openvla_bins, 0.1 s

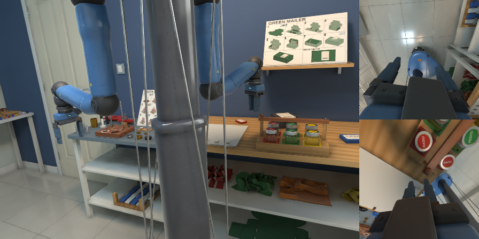R 382 -57 1266, 7 96 26, 36 21 -91, 27. L -503 84 1144, 7 96 26, 62 -25 74, 94. Base. Camera 1284, -7 -96 -26

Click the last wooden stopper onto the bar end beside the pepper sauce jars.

112 125 138 128 126 127 73 128 128 128 128 128 128 255 128 128 128
